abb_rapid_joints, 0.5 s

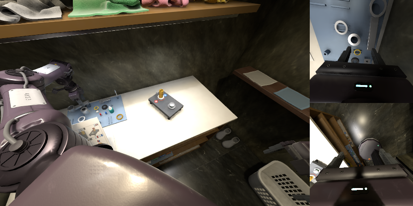R joints 156 67 -144 131 -83 23 -156, 356 -299 294, 0 0 -100, -87 -50 0, 110. L joints 92 80 -123 40 -69 23 15, 305 747 108, 0 0 -100, 63 78 0, 63. Torso joints 822. Base. Camera 122 39 689, 56 31 -77, 48 -88 0
T_ROB_R: MoveAbsJ [156.4,66.6,-143.7,130.9,-83.2,22.7,-155.9], vmax, fine, tool0;
T_ROB_R: g_MoveTo 110.0;
T_ROB_L: MoveAbsJ [91.7,80.3,-122.7,40.5,-68.8,23.2,15.3], vmax, fine, tool0;
T_ROB_L: g_MoveTo 62.6;
Set_torso [821.9];
Set_base [0.0,0.0,0.0];

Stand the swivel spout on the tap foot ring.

T_ROB_L: MoveAbsJ [89.7,79.4,-123.1,39.3,-67.4,25.3,16.0], vmax, fine, tool0;
Set_base [-0.1,0.0,0.0];
